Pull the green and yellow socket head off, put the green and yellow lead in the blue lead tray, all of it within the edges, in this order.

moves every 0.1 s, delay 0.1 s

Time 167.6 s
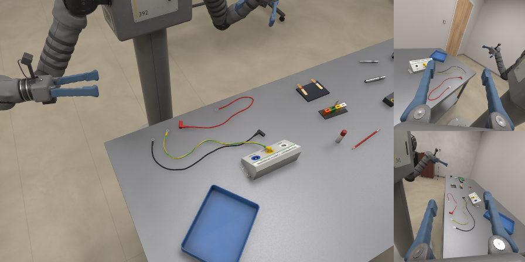C553 R431655409596508526527461412124e359701458 L556650493455509411411483543124e537707577

hold
Re492495502
Re479488506
Re468480509
Re462474510
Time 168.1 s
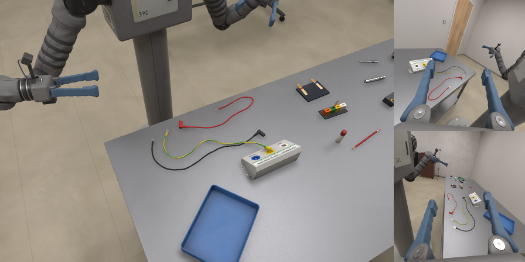C553 R431655409596509526528461412124e354698459 L556650493455509411411483543124e537707577

Re461470509
Re462467508
Re464465507
Re465463506
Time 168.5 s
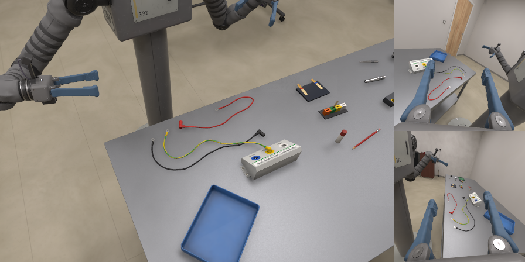C553 R431655409596509526528461412124e341687462 L556650494455509411411483543124e537707577

Re467461505
Re470460503
Re473459502
Re475459501
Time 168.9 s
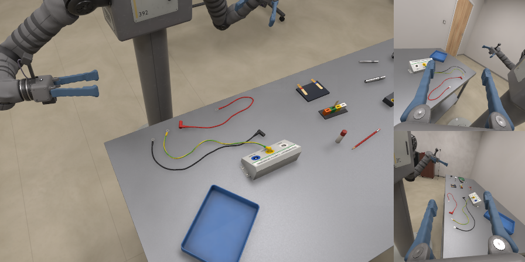C553 R431655409596509526528462412124e333677463 L556650494455509411411483543124e537707577

Re478458499
Re480459498
R500500500500500500460e483460497
R509501499501501500460
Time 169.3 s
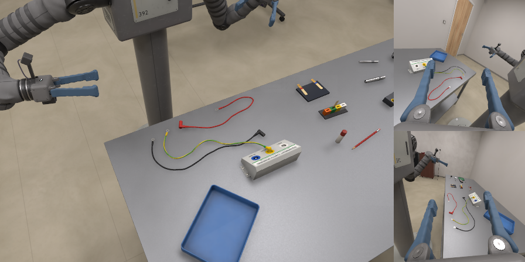C553 R431655409596509526527461412124e323660462 L556650494455509411411483543124e537707577

R521502497501502499460
R538503495502503499500
R552504493503505498500
R562505493504507499460
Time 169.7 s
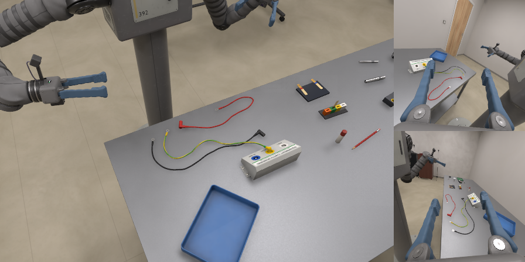C553 R439656408597507525526463411095e323656459 L556650493455509411411483543124e537707577

R566505492505508499460e512485456
R563506493505508499464e514483456
R556507493504508500500
R549507493504508500500
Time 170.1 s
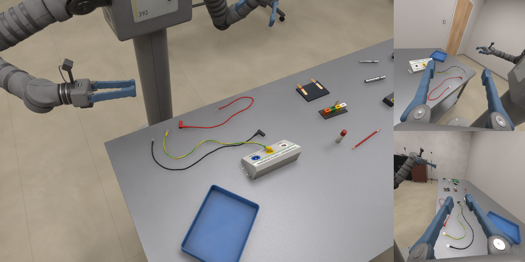C553 R460658406598504518519467407032e327652444 L556650493455509411411483543124e537707577

R549508493504509501500e523517472
R554508493505510501500e530529473
R555507494505510501500e533530472
R549505496504509501500e531520473
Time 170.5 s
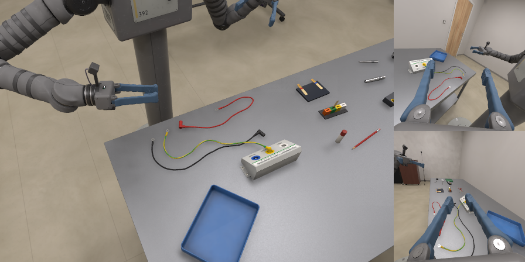C553 R479661403600505507508473404032e337658431 L556650493455509411411483543124e537707577

R541504497504508501500
R536504498504507501500
R533504499503506501500
R528504500503505501500
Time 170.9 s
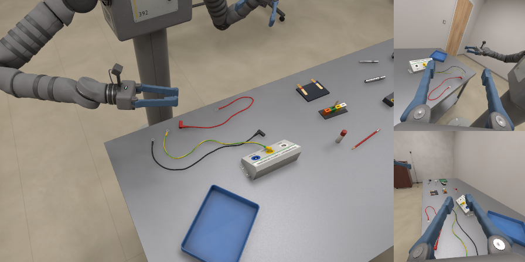C553 R492663402600506499501478403032e346659422 L556650493455509411411483543124e537707577

R520503499502504501500
R516501500502503500500e516458471
R513502499502503501500e517457474
R512503498502503501500e518460476
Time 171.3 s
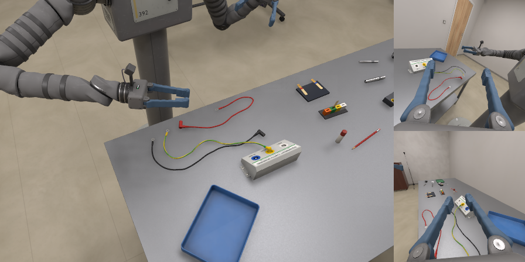C553 R499663402600506495496480402032e352646412 L556650493455509411411483543124e537707577

R512505497502504502500e518470481
R512505497501504502500e518479484
R513505498501503502500e518485486
R514505498502503502500e519488487
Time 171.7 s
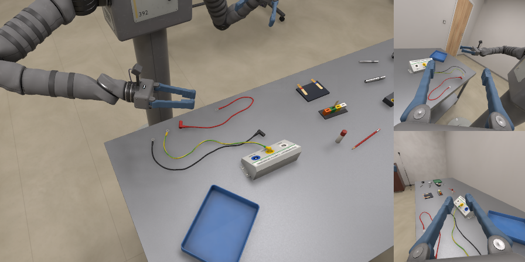C553 R503665401599507491493482402032e356639407 L556650493455509411411483543124e537707577

R526507498504507503500e535487479
R542511497506512504500e557485471
R554517497508516506500e577485467
R558521497510518508500
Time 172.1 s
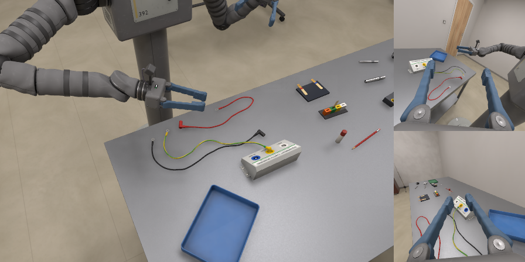C553 R513667401598510484485487402032e367635400 L556650493455509411411483543124e537707577

R556523498511520509500
R553523500511520510500
R548523501511521510500
R543521502510521510500
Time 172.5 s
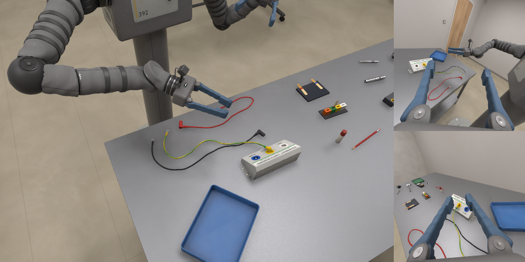C553 R531674400591523465465496406032e395633392 L556650493455509411411483543124e537707577

R539521503511520510500
R536521504511520511500
R532521504511520511500
R529520505511520511500e565505517
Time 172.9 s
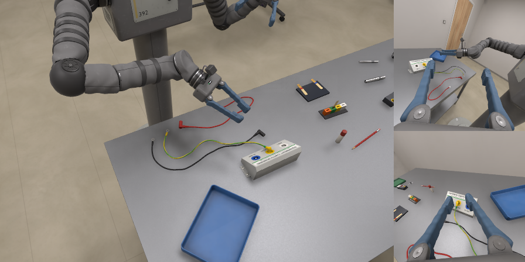C553 R544681400578538449445502417032e421635392 L556650493455509411411483543124e537707577

R527520505511520510500e561505520
R525520506511519510500
R523522506511519510500
R522522505511518510500
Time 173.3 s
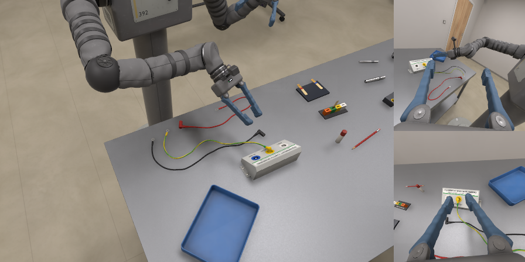C553 R553688401560553440427504431032e441637398 L556650493455509411411483543124e537707577

R521522503510517510500
R520522502509515509500
R517522500508513508500
R515521498506511506500
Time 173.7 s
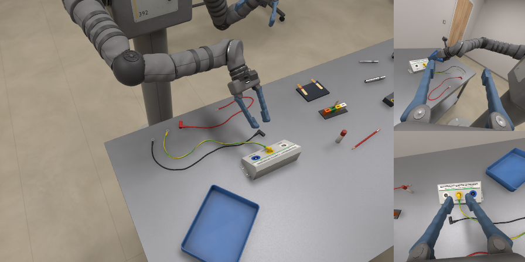C553 R560696402541566437415502447032e457640407 L556650493455509411411483543124e537707577

R512519496504508504500
R509517495502505502500
R506512495501502501500
hold
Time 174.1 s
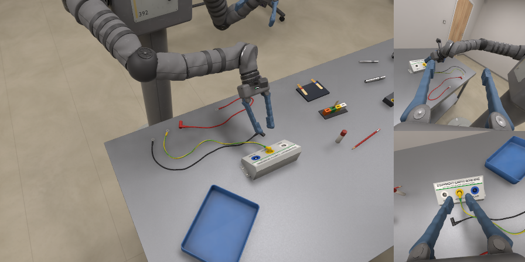C553 R564702401532571437411500455032e466642414 L556650493455509411411483543124e537707577

hold
hold
R500502499
R503509494
R505517489500501500500
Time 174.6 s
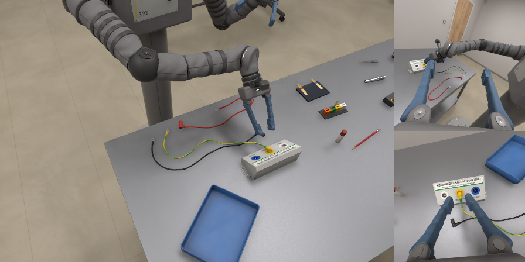C553 R565703400532571437411500455032e466643415 L556650494455509411411483543124e537707577

R507523485
R508525484
R508523484500500499500
R507521486
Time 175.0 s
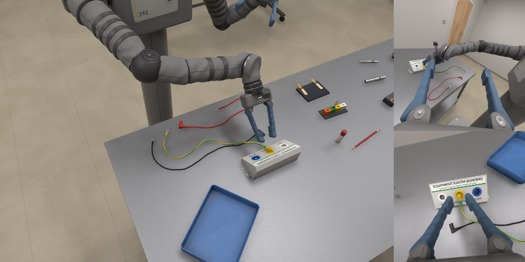C553 R567711395531571437410500456032e468647418 L556650493455509411411483543124e537707577

R505517489
R504513492
R503510494
R502507496
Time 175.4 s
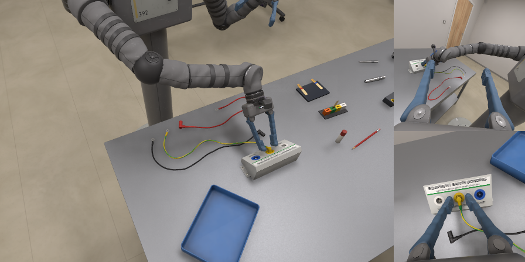C553 R569716392531571437410500456032e469650419 L556650493455509411411483543124e537707577

hold
hold
hold
R500500499500500500468
hold
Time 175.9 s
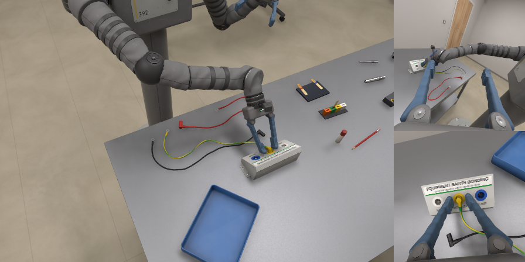C553 R570718391531571437410500456032e469650420 L556650493455509411411483543124e537707577

hold
hold
hold
hold
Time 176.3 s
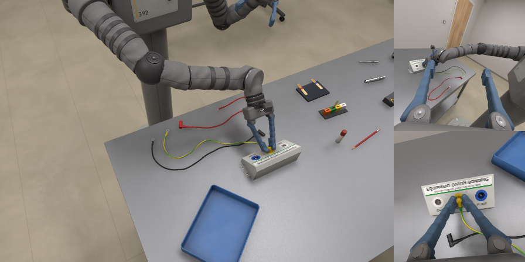C553 R570718391531571437410500456012e469650420 L556650494455509411411483543124e537707577

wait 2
R499498501
R499496502
R498494503
R497492505
R497490506
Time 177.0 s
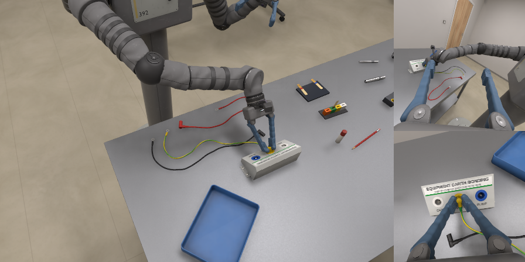C553 R570718391531571437410500456011e469650420 L556650493455509411411483543124e537707577

R496487508
R495486509
R495486509
R497490506
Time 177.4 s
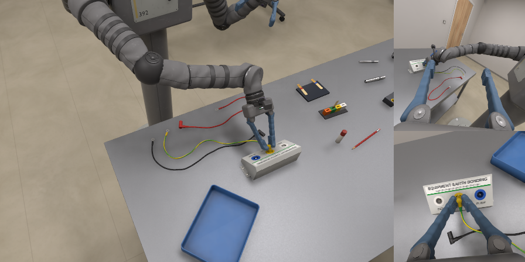C553 R569715393531571437410500456011e469649419 L556650493455509411411483543124e537707577

R498493504
R499495503
hold
hold
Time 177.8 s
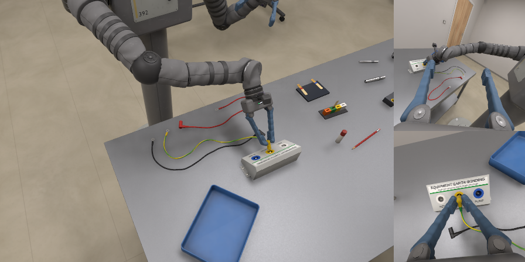C553 R568712394531571437410500456011e468648418 L556650493455509411411483543124e537707577

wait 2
R499498501
R497489506
R493478511e496486492
R489462512499499500500
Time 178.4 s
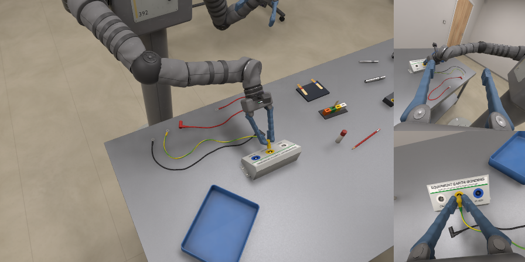C553 R568711395531571437410500456011e468648417 L556650493455509411411483543124e537707577

R485449510499498499500
R484439502498497499500
R483435495497496498500
R483434487497495498500
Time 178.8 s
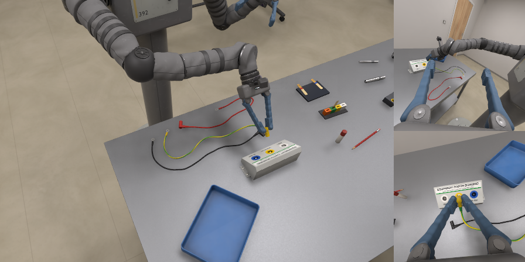C553 R563693398534569436412501453011e461637410 L556650494455509411411483543124e537707577

R483435483496495498500
R483435480496495498500
R484436479496494497500
R485437477496494497500
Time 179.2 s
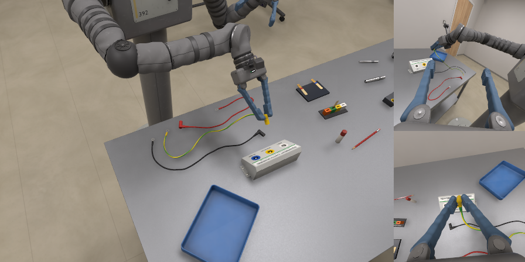C553 R557671393540565436415501448011e452626403 L556650494455509411411483543124e537707577

R486438476496494497500
R487440475496494497500
R487442474496494497500
R489443472496494497500
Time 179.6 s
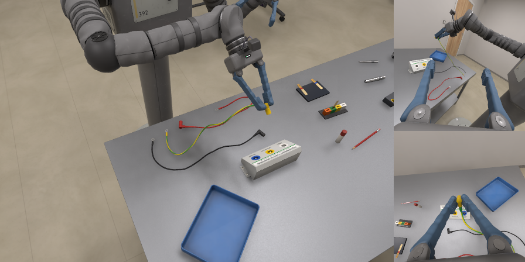C553 R552651385547561436419502442011e442617398 L556650494455509411411483543124e537707577

R490444471496495497500
R491446470496495497500
R492448468496495497500
R494450466496494497500
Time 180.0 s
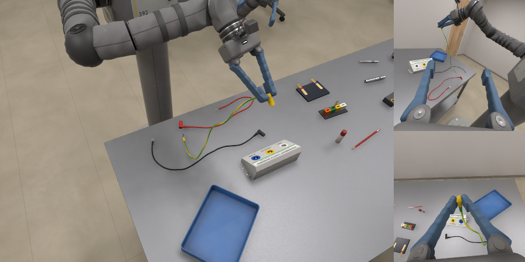C553 R549632375553557437423502437011e434611396 L556650494455509411411483543124e537707577

R496453464496494497500
R497456462496495497500
R498458461496495496500
R500461460496495496500
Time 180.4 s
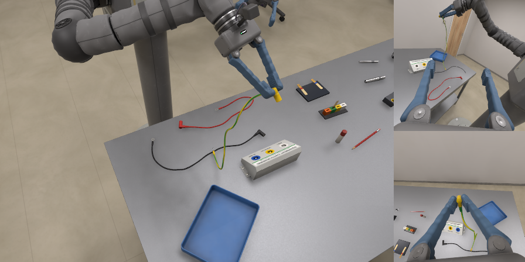C553 R548619364558553438426501432011e431609396 L556650493455509411411483543124e537707577

R502465458496495497500
R504469457497496497500
R506473457497496498500
R507478459497497497500
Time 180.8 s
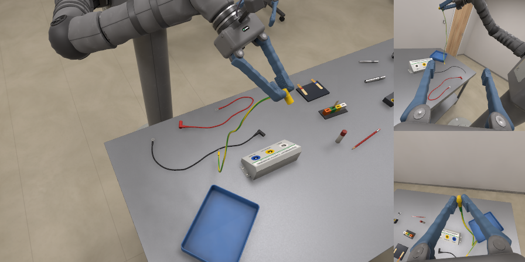C553 R548606351563549440430501428011e430607396 L556650493455509411411483543124e537707577

R508483461497497498500
R508487465497498498500
R507490469498498498500
R507493474
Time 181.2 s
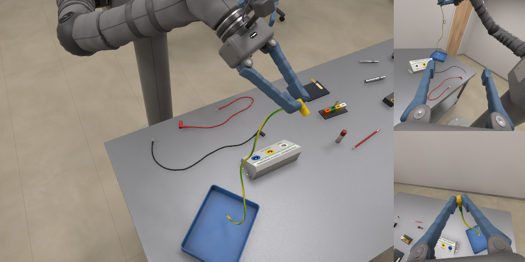C553 R551600336566546441433500425011e437605398 L556650493455509411411483543124e537707577

R506495478498499499500
R506496483
R504497487499499499500
R503498491
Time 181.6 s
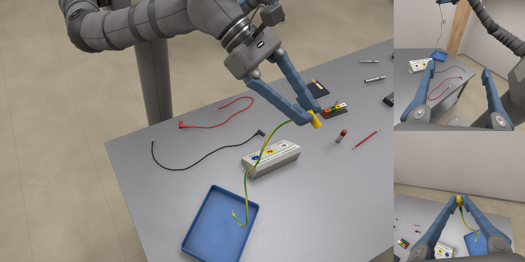C553 R553598329568544441434500424011e441605401 L556650493455509411411483543124e537707577

hold
hold
hold
hold
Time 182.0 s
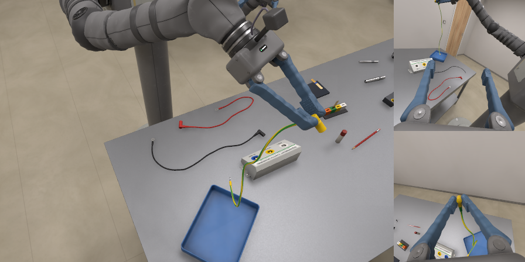C553 R553597327568544442435500424011e442604401 L556650493455509411411483543124e537707577

hold
hold
hold
hold
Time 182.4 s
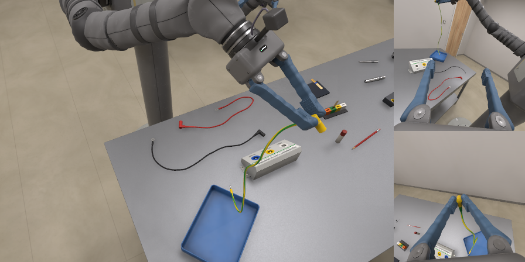C553 R553597327568544442435500424011e442604401 L556650493455509411411483543124e537707577

hold
hold
hold
hold
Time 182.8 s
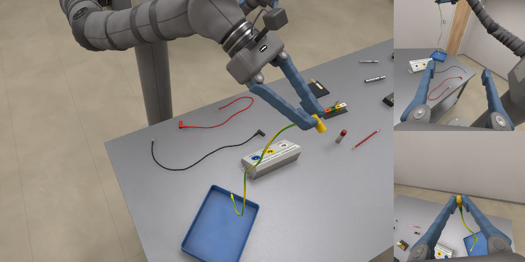C553 R553597327568544442435500424011e442604401 L556650493455509411411483543124e537707577

hold
hold
hold
hold
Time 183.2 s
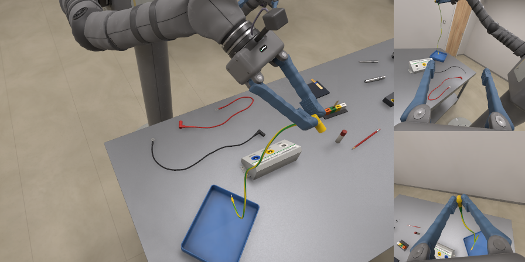C553 R553597327568544442435500424011e442604401 L556650493455509411411483543124e537707577

hold
hold
hold
hold
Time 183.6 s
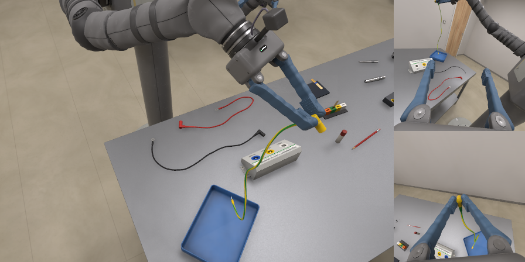C553 R553597327568544442435500424011e442604401 L556650493455509411411483543124e537707577

hold
hold
hold
hold
